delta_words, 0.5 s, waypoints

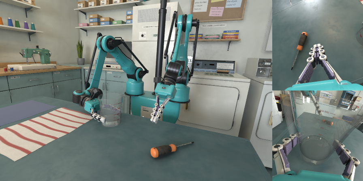R -109 301 672, 85 22 -48, -50 0 -87, 110. L 87 258 561, -38 77 -52, -81 0 59, 0. Camera 344, 1 24 97, 100 -3 0

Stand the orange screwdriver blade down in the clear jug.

R left 1 close 4 L left 4 up 12 near 63 tipaway 16 cw 10 tipright 19 open 54
